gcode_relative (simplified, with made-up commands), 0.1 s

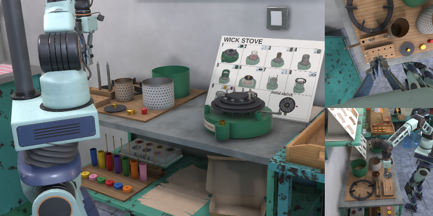R 175 604 1052, 0 1 -100, 61 -79 -1, 5. Base. Camera -43 -1182 1408, 27 91 -31, 95 -30 -5

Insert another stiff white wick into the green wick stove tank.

G91 G1 X14.4 Y-18.2 Z1.2 A0.0 B0.0 C0.0 S0.0
